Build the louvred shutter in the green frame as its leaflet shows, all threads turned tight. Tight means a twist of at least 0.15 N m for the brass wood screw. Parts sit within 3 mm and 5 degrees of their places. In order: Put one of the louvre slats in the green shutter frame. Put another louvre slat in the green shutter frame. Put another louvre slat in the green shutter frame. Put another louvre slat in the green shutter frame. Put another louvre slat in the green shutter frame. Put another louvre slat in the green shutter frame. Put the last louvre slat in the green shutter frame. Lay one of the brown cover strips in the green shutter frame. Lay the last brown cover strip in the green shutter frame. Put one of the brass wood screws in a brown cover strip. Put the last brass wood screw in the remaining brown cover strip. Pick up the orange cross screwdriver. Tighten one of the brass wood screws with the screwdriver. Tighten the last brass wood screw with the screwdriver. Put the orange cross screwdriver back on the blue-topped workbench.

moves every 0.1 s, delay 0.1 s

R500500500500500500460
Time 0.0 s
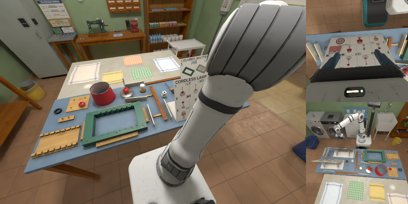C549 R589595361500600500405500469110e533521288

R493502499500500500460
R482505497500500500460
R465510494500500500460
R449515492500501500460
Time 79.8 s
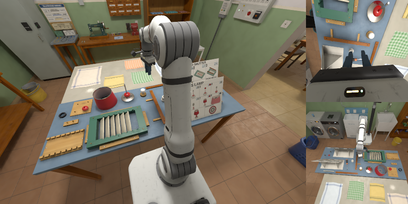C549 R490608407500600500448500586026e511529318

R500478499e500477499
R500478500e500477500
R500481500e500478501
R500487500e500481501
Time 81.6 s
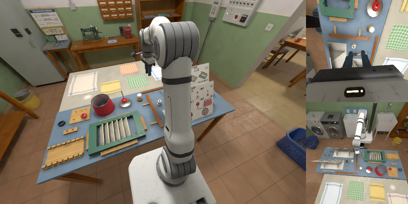C549 R490610407500600500448500586026e512530318

B491497416
R501501501 B489497404
B488496395
R501499499 B487495386
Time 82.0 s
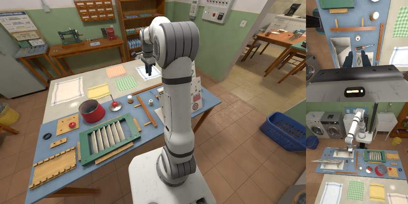C549 R490610407500600500448500586026e513530318

B488493380
B488492373
R500501501 B487492364
R500499498 B488490360
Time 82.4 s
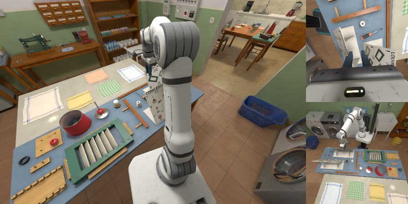C549 R491610407500600500448500586026e513530318

B490487361
R502501503 B489488359
B490486357
R500499499 B491484363
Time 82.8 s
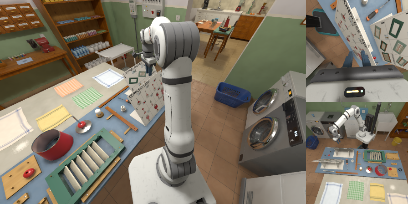C549 R491609407500600500448500586026e513530319

B491483365
B490484366
B491481373
B493477388
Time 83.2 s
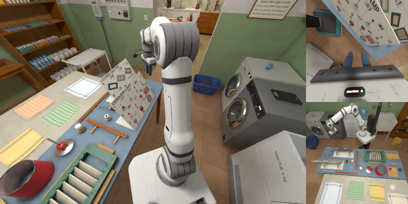C548 R491609408500600500448500586026e513530320

B491479394
R498499497 B491478399
B493474416
R500501502 B493473427
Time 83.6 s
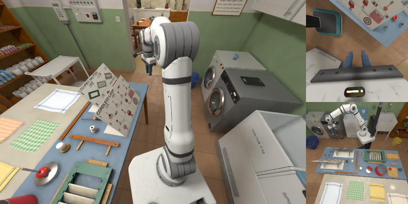C548 R491609407500600500448500586026e513530319

B493473434
R498498497 B495471446
B496469463
R499502502 B497469475
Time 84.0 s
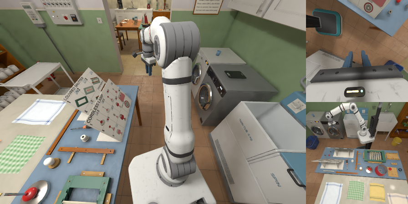C549 R490609407500600500448500586026e511530319

B500469479
R499499499 B507468480
B515468482
B523468481
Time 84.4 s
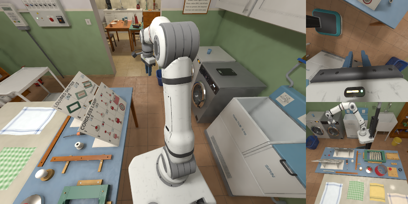C549 R490609407500600500448500586026e511530320

B530468475
B536468465
B540468456
R501500500 B544467449
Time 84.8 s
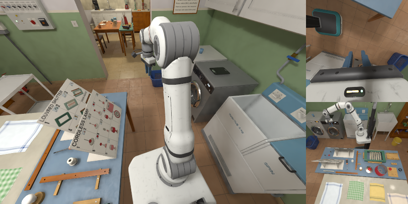C549 R490610407500600500448500586026e511530321

B547465444
B548465442
B546464441
B545462445
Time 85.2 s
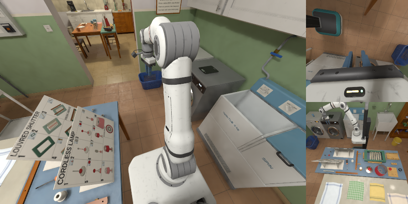C549 R490610407500600500448500586026e511530321

B542460451
B537460456
B531458463
B525456475
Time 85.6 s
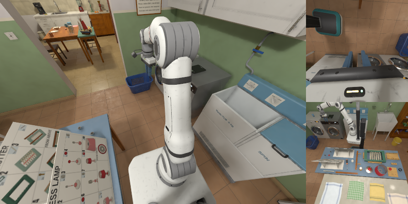C549 R490610407500600500448500586026e512530320

B519455488
B512453498
R499499498 B507452509
B506452516
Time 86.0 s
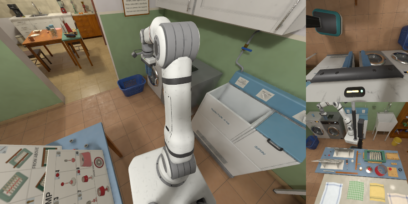C549 R490610407500600500448500586026e511530318

B508452518
B511453525
B513453537
R499500500 B515453552
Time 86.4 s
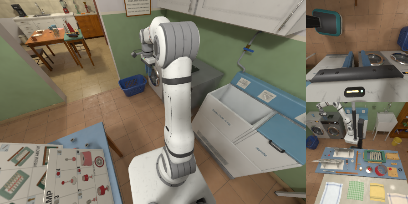C549 R490610407500600500448500586026e511530319

B517454567
R498500499500499500500 B519455579
B520456590
B522458601
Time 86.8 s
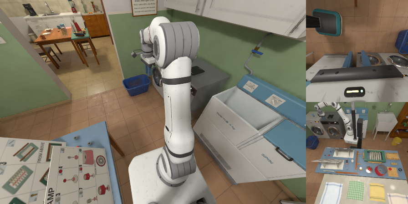C549 R490610407500600500448500585026e510530319

R499499499 B524460608
B526461615
B527463624
R499500500 B528465631
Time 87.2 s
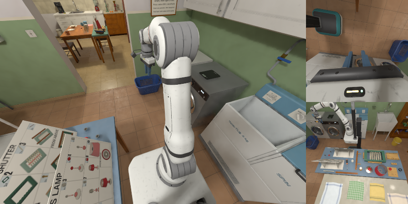C549 R489610407500600500447500585026e509530319

B529467637
B528470643
R499500500 B528473648
B527476650
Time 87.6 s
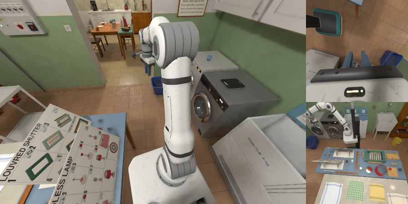C549 R489610407500600500447500585026e509530319

R500500499 B527481651
B527485653
R499500500 B527488659
B528493659
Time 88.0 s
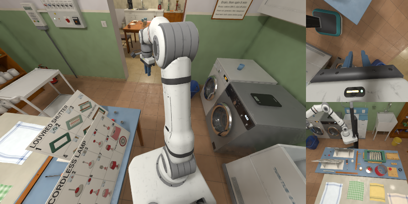C549 R489610407500600500447500585026e509530319

B528497657
R498501500 B529500657
B531505655
B533510644
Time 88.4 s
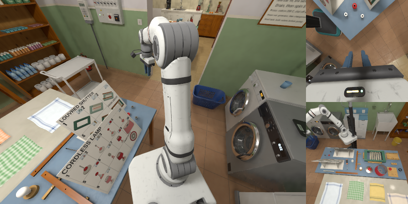C549 R488610407500600500447500585026e508530319

B534513633
B529509621
R506498498 B527512611
B528520581
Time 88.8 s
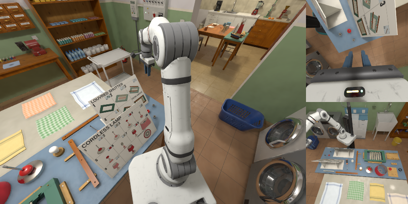C549 R488610407500600500447500585026e507530320

B524521570
R500501501 B520519570
B521524561
R500500500 B519528549
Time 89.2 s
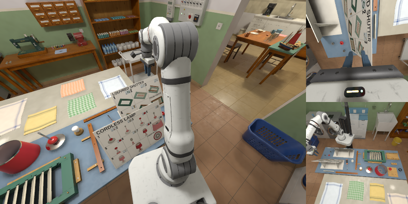C548 R488609407500600500447500585026e508530320

B516527551
B513527549
R504497498 B512531537
B509533531
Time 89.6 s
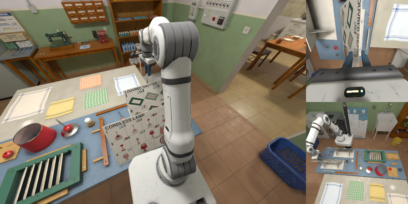C548 R489609407500600500447500585026e509530319

B506533529
B505534521
B503536509
R499501501 B501537503
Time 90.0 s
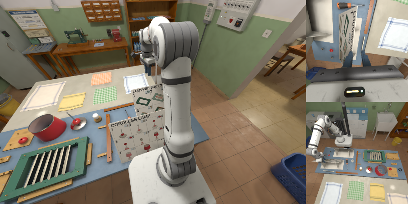C549 R489609407500600500447500585026e510530319

R502500499500501500500 B500537502
hold
hold
hold
